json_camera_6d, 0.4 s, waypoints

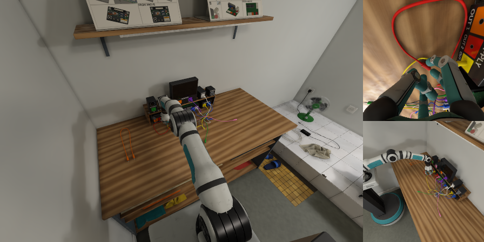R -100 25 1142, 9 64 77, 57 -66 48, 35, tips 0 28 100, 22 -7 147, 14 20 146, -14 19 146, -22 -7 147. Base. Camera 835, 0 -73 -68
{"arm": {"position": [-0.100, 0.025, 1.142], "rotation": [-0.814, -0.396, 0.425, 0.574, -0.662, 0.482], "gripper": 0.035, "thumb": [0.000, 0.028, 0.100], "index": [0.022, -0.007, 0.147], "middle": [0.014, 0.020, 0.146], "ring": [-0.014, 0.019, 0.146], "little": [-0.022, -0.007, 0.147]}, "base": [0.000, 0.000, 0.000]}

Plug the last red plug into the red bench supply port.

{"arm": {"position": [-0.100, 0.030, 1.144], "rotation": [-0.836, -0.378, 0.398, 0.545, -0.663, 0.513], "gripper": 0.035, "thumb": [0.000, 0.028, 0.100], "index": [0.022, -0.007, 0.147], "middle": [0.014, 0.020, 0.146], "ring": [-0.014, 0.018, 0.146], "little": [-0.021, -0.007, 0.146]}, "base": [0.000, 0.000, 0.000]}
